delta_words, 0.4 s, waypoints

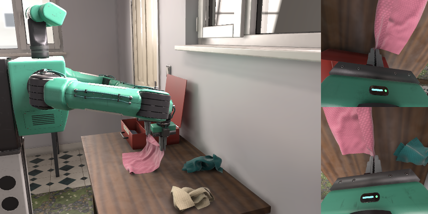R 2 502 1277, -4 99 10, 94 0 33, 3. L -76 501 1503, 3 99 -10, -94 0 -33, 3. Base. Camera 618, 0 23 97, 100 2 0

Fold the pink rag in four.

R right 2 down 2 tipaway 0 L right 2 down 2 tipaway 0 open 1 B500500500
